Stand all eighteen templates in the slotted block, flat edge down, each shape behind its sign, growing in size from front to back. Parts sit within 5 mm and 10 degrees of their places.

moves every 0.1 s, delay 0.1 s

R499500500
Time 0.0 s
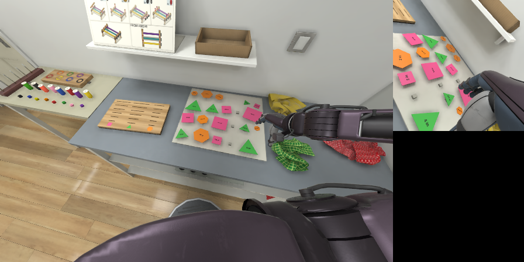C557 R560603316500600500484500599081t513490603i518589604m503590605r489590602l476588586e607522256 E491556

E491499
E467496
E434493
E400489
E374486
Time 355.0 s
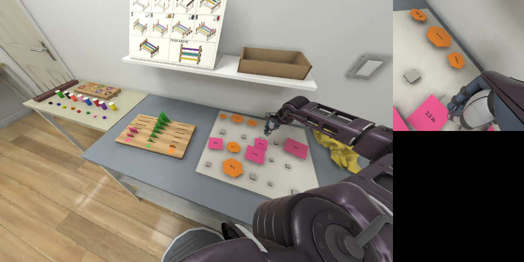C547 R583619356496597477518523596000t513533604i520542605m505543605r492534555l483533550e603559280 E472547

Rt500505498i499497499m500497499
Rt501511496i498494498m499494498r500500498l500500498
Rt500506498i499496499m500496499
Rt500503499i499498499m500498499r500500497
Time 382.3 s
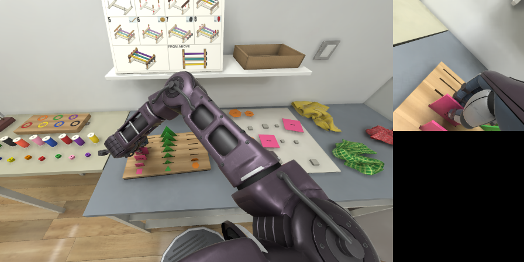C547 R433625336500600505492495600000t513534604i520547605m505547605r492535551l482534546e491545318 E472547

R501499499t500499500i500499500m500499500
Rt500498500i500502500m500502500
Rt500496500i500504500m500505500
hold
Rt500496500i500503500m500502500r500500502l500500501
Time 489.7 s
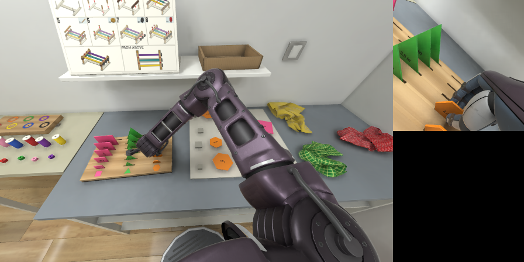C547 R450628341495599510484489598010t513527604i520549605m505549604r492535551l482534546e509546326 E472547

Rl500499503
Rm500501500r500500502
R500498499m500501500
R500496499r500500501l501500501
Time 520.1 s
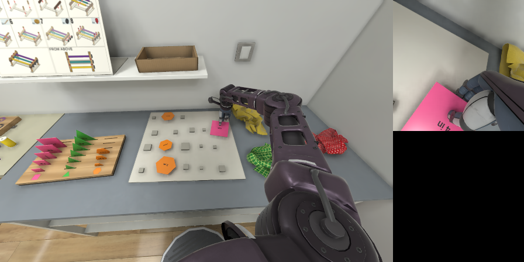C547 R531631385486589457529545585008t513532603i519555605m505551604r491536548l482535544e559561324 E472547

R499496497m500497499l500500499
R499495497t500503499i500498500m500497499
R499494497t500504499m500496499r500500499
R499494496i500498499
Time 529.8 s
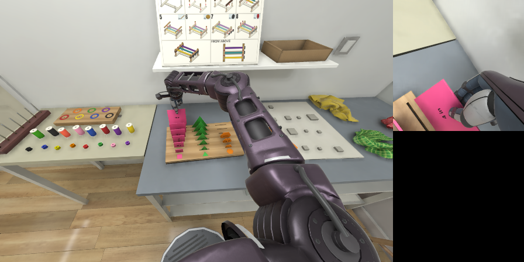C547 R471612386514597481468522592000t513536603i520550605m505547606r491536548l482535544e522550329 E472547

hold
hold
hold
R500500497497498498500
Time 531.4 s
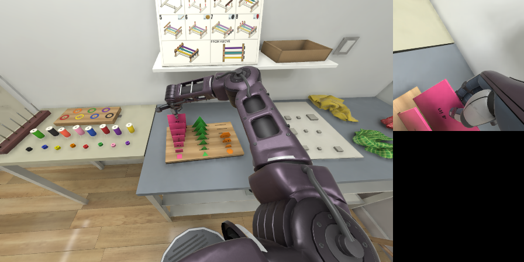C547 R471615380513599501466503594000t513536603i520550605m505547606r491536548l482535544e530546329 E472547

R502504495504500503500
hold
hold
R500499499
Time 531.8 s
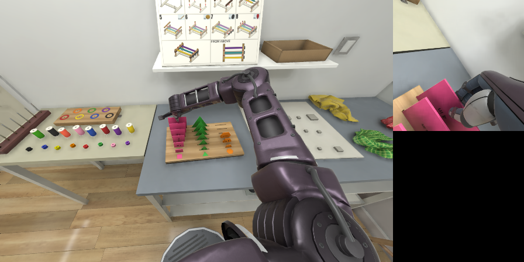C547 R472617378508599510466494594000t513536603i519550605m505547606r491536548l482535544e534546329 E472547

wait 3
Rt500503499m500497499
Rt500501500i500499500m500499500
Rt500499500i500501500m500501500
Rt500497500i500504500m500504500
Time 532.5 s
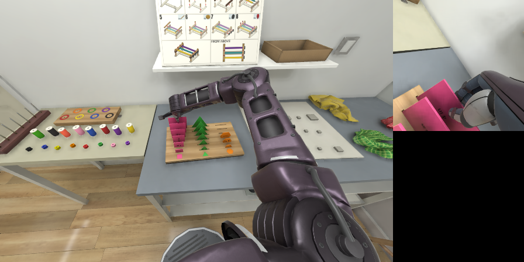C547 R472617378508599510466494594001t513535604i519550605m505547606r491536548l482535544e534546329 E472547

hold
hold
Rt500495500i500499500m500503499r500500501l500499503
Rt500495501r500497503
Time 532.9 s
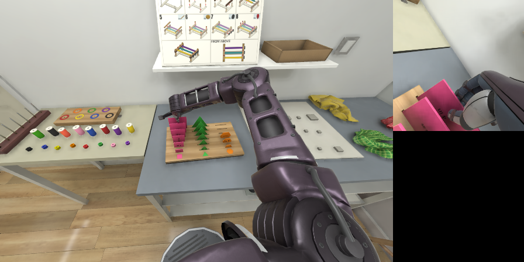C547 R472617378508599510466494594007t513533604i519554605m505550606r491536548l482535544e534546329 E472547

Rt500495501m500501500r500499503
Ri501499501l501498503
R500498499r500500502
R500496499
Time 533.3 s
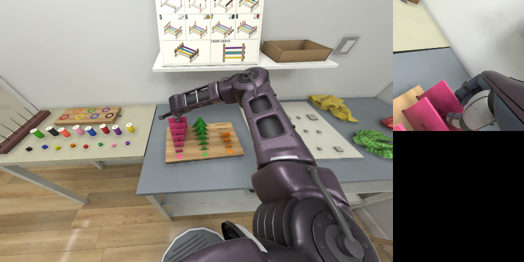C547 R472617378508599510466494594012t513528604i520552605m505552606r492535551l482533548e534546329 E472547

R500495499r500500502l500500501
R499494499r500500502
R499494499
R499493499r500500502l500501501
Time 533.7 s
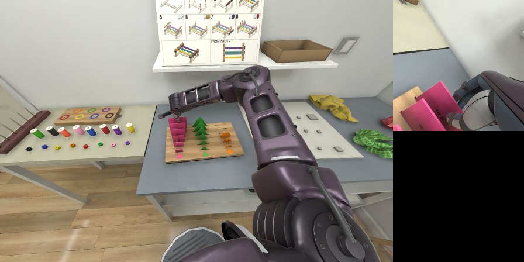C547 R472616378508599510466494594012t513527605i520552606m505552606r492534554l482532549e534546329 E472547

R500492498t500494500i500505500m500505500
R503490498500501501500t500482500i500517500m500517500
R508489498500502501500t500472500i500528500m500528500
R519488499500504501500
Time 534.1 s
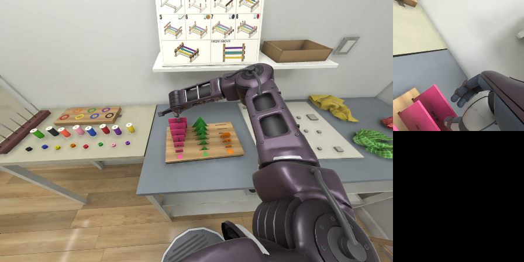C547 R473612378508599510467494594032t513517605i520562606m505562606r492534555l482533550e536544329 E472547

R530489499499506500500
R543492499499508500500
R551496498499510501500
R556499498499511501500e548509488
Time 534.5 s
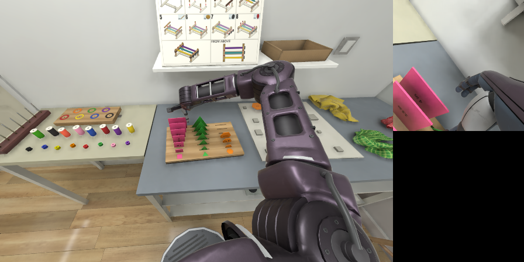C547 R486609378508599508475494597069t513499605i520580606m505580606r492534555l482533550e545542327 E472547

R557501498499511501500
R557504498499511501500
R557505498500511501500
R556507498500511501500
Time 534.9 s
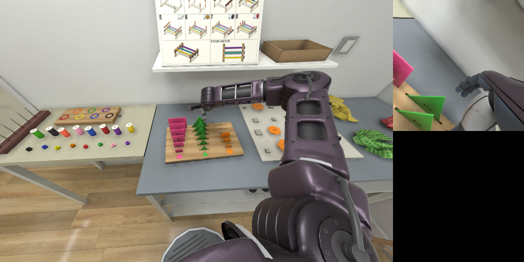C547 R509610378507600506490495599069t513498605i520580606m505580606r492534555l482533550e563545322 E472547

R557508499499512501500
R556510499499512501500
R556510499499511501500
R556510498500511501500
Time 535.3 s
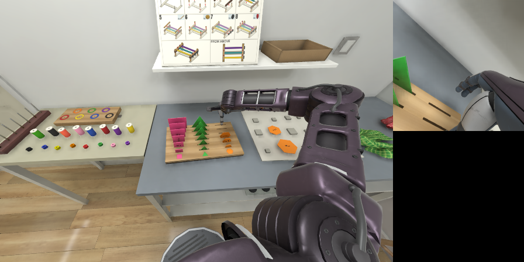C547 R532614378505600504506496600069t513498605i520580606m505580606r492534555l482533550e578549314 E472547

R556509498500511501500
R557510498500511501500
R556509499500511501500
R556510499500511501500
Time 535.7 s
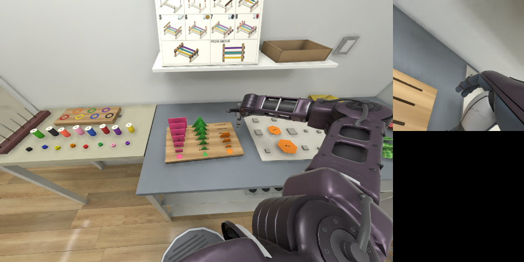C547 R554618377504600503521497598069t513498605i520580606m505580606r492534555l482533550e588553304 E472547

R556510498500512501500
R556510498500512501500
R556509499500511501500
R556509499500511501500
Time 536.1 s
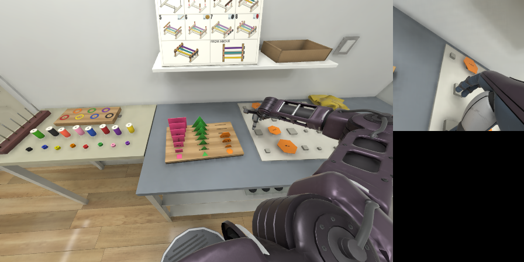C547 R577622377502600502537497593069t513498605i520580606m505580606r492534555l482533550e594556296 E472547

R555509499500511501500
R550510499500510500500
R544509499501509500500
R533508499501507500500
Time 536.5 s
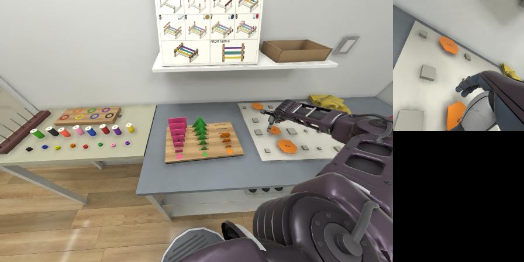C547 R599626377501600501549499587069t513498605i520580606m505580606r492534555l482533550e596557293 E472547

R522505499500505500500
R510503499500502500500
hold
hold
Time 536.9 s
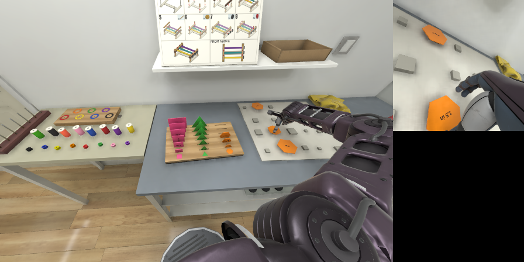C547 R607628377500600502554498584069t513498605i520580606m505580606r492534555l482533550e596558294 E472547

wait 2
R499504499
R499509498500501499500
R499512497
R498512498
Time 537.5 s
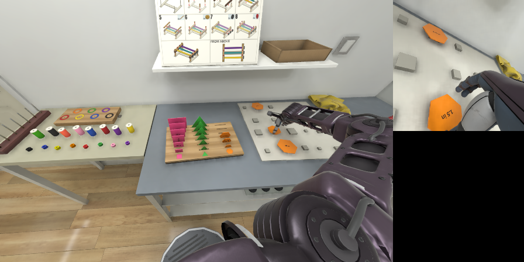C547 R607630377501600502555498584069t513498605i520580606m505580606r492534555l482533550e595558295 E472547

R498509498
R499505499
hold
R499500499
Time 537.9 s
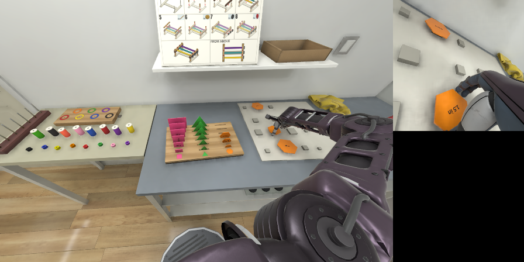C547 R607634376501600502555498583069t513498605i520580606m505580606r492534555l482533550e594558296 E472547

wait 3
Rt500505500i500497500m500496500
R498499500
Ri500497500m500496500
Rt500504500i500497500m500495500
Rt500505500i500497500
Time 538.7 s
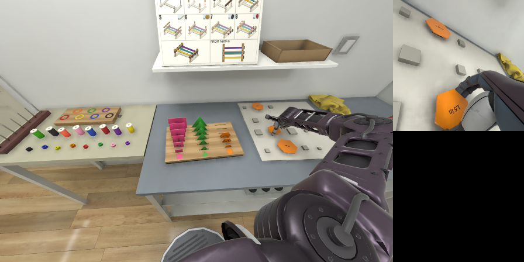C547 R606634376501600502555498583062t513503605i520577606m505577606r492534555l482533550e594558296 E472547

Rt499500500i500497500m500500499
Rt499502500i500501500m500499500
R499498499t500507500i500499500m500497499r500500499l500500499
R500496499t501509500m500496500r500500497l501500498
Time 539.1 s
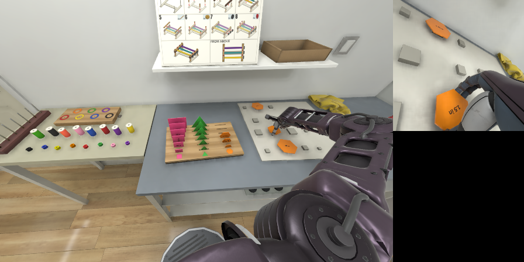C547 R606634376501600502555498583060t512503604i520576606m505576605r492534555l482533550e594558296 E472547

R500492499i499497500m500495500
R499488499i499496500l501500498
R499483499m500494500r500500498l500500498
R499480499t500508500r500500498l500500498
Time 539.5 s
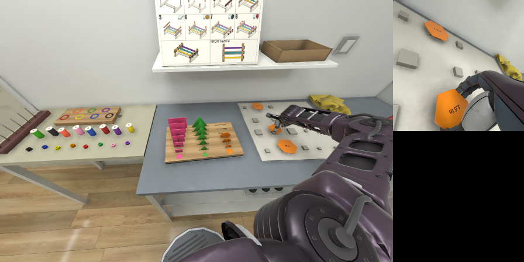C547 R607631376501600502555498583059t513504604i520576605m505575605r492534552l483533548e595558295 E472547

R499483499i500497500r500500498l500500498
hold
R499497499m500495499r500501498l500501498
hold
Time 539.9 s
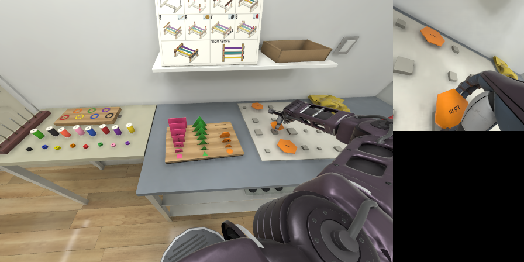C547 R607626376501600502555498583058t513504604i520576605m505575606r492534550l482533545e597558292 E472547

hold
R493498500499503500500
R485498501499506500500
R473496502499510500500
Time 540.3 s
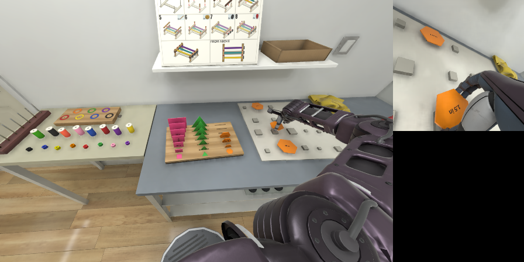C547 R605625376501600501557499582058t513504604i520576605m505575605r492535549l482534544e597558293 E472547

R465496501498514501500
R458495501498517502500
R453496502497519502500
R451497502497519502500
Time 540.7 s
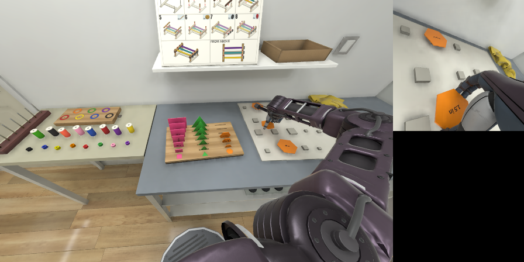C547 R591624377499600499572501569058t513504604i520576605m505575605r492535549l482534544e593557298 E472547

R451498502497519502500
R451499502498519502500
R451501502498519502500
R452505502498519502500e464497530
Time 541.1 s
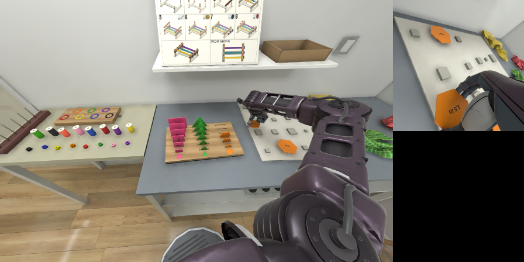C547 R572624378496600496588505548058t513504604i520576605m505575605r492535549l482534544e584556309 E472547

R452508502498520503500e460493530
R457510502499518503500
R463511501499515502500e464498521
R472511500499511502500e471499515
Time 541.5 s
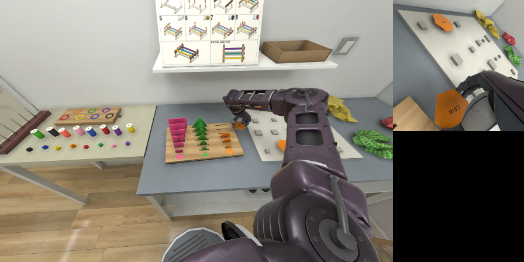C547 R554628378491600496597510524058t513504604i520576605m505575605r492535549l482534544e569555320 E472547

R481508500500507501500e480500510
R491505499500504501500t499508500i501497500r500501499l500501500e491502504
R497501499e497501501
Re500499500
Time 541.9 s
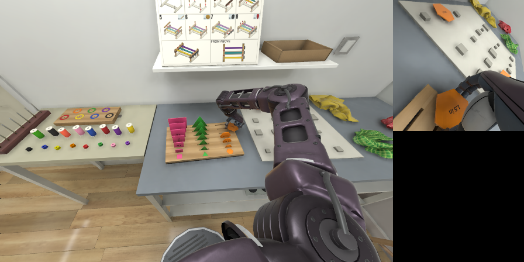C547 R547631379489599496598511514058t513504604i520576605m505575605r492535548l482534544e560554324 E472547

hold
hold
R500503498
R500506497501499499500
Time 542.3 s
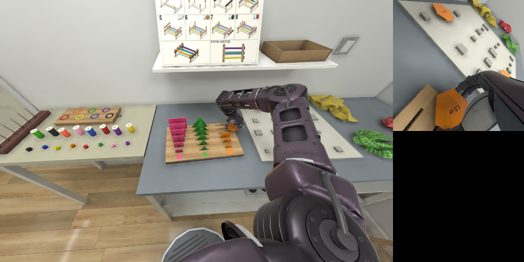C547 R547631379489599496598511514058t512504604i521576605m505575605r492536548l482535544e560554324 E472547

R500506498
R499505498
R500503499
R500502499
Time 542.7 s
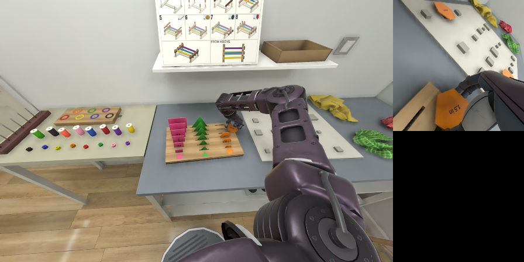C547 R547633378490599497598511515058t512504604i521576605m505575605r492536548l482535544e559555324 E472547

hold
Rt501508500i499497500
hold
hold
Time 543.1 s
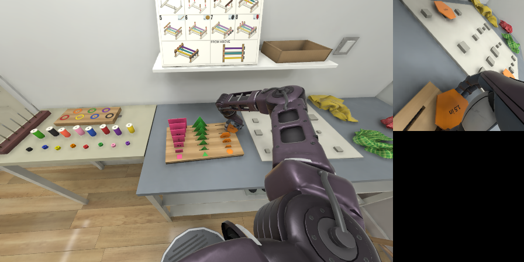C547 R547634379490599497598511515059t512504604i520575605m505575605r492536548l482535544e559556324 E472547

R499500499t501507500i500498500m500496500
R499501499500501500500t500503500i500499500m500499500
Rt500499500i500501500m500501500
R499500499t500497500i500503500m500503500
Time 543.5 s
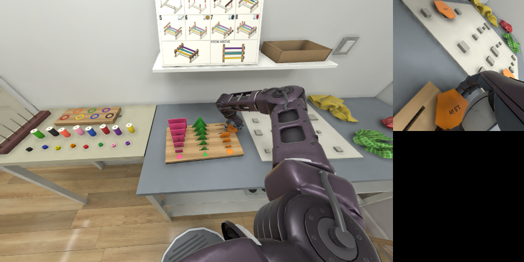C547 R547634379489599497598511515059t512503604i520576605m505575605r492536548l482535544e559556324 E472547

R500497500500500502500t500496500i500504500m500504500
R502493500500500504500t500499500i500501500m500501500
R507491500500501508500m500499500r500500501l500500501
R511492500499501511500t500504500i500495500m500496500r500498507l501498506
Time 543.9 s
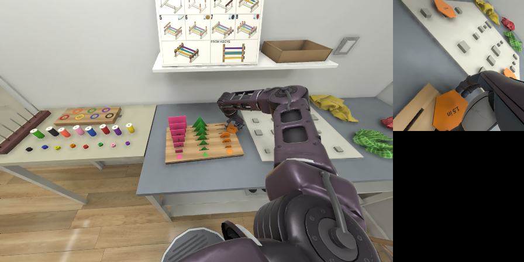C547 R548632379486599496598515514065t512501604i520579605m505578605r492536548l482535544e561555324 E472547

R512494500499500512500t500506500i500496500m500497500
R510495500499500512500i500495500m500496500
R507496500499501513500t500505500l500500501
R506498500498501513500t501509500i499495500m500495500r500500499l500500499
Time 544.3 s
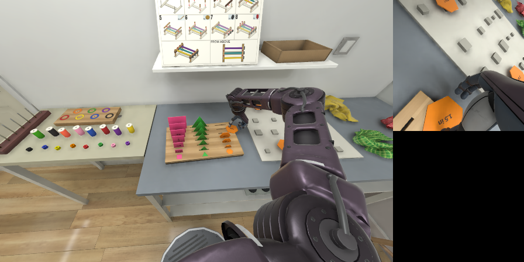C547 R552630379469595495594531513055t512506604i520573605m505574605r492534555l483533550e567555320 E472547

R505499499498501513500t500502500i500498500m500499500r500500501l500500501
R505499499499500513500t500506500i500496500m500497500r500500499l500500499
R506499499499500512500t499500500i500496500m500496500r500500501l500500501
R505499500499500512500t500504500i500497500m500498500
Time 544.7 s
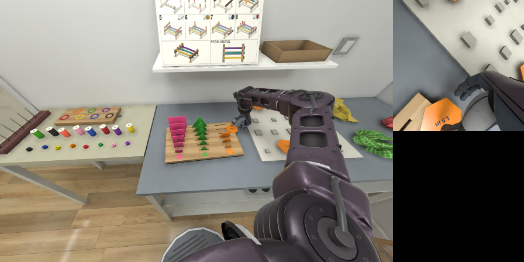C547 R553630379453588493587548512046t513512604i520569605m505571605r492534555l482533550e572556318 E472547

R505500500499501512500t500502500i500496500m500496500
R505500500499501513500i500499500m500499500
R505502499499501513500t500506499i500496500m500496499r500500499l500500499
R504503499499500512500t500504500i500495500m500495500r499500500l500500499
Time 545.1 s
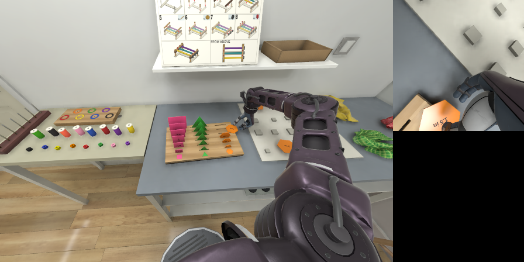C547 R555630380438578492577563510040t513514604i520566605m505567605r492534555l482533550e574558316 E472547

R502505499500500508500l501500500
R501505499t500502500i500496500m500496500r500500501l500500501
R500503499t500499500i500500501m500499500
R499501499t500505500i500498500m500498500r500500499l500500499
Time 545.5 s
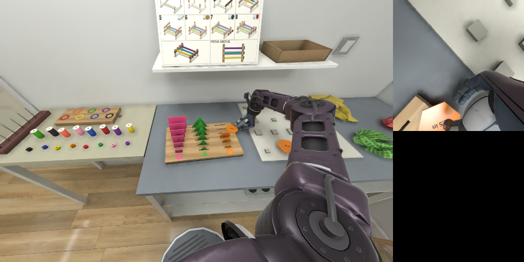C547 R556632380431572492571570509030t513518604i520561605m505562605r491534556l482533550e574560316 E472547

Rt500501500i500499500m500498500r500500499l501500500
Rt500504499i500496499l500500499
Rt500498500i500499500r500500501l500500501
R498501498t500503500i500495500m500496500
R495504497499500499500t500502501
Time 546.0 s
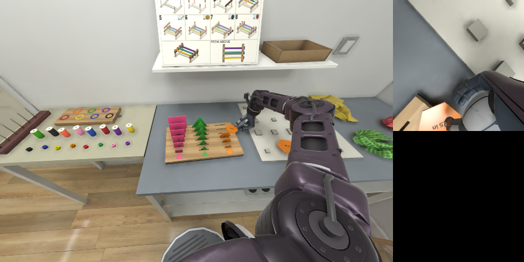C547 R556632380431572492571569509025t513521604i520558605m505560605r492534555l482533550e574561316 E472547

R493506497i500496500m500496500
R491505498i500499500l500500499
R491503498t500504499i500497500m500498500r500500499
R492502498t500502500i500499500m500498500
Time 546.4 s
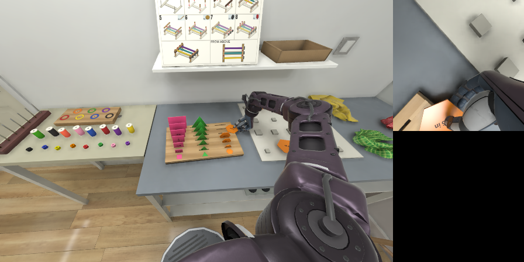C547 R554634379432572491572569509019t513523605i520554605m505556605r492534556l482533551e573561317 E472547

Rt500506498i500497499
Rt500499500i500501500m500501500
R499499499t500499500m500499500r500500501
Rt500497501i500497501m500496501
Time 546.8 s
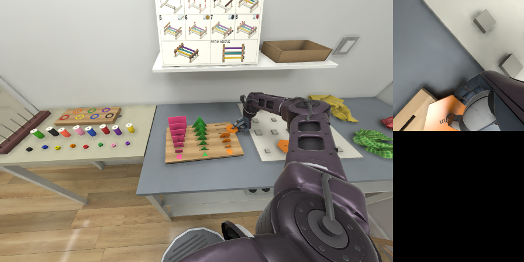C547 R552635379432572491572569509015t513526604i520553605m505555605r492534555l482533550e573561317 E472547

Ri500496500m500496500
Ri500495500m500495500
Rt500499500i500494500m500494500
Ri500495500m500495500
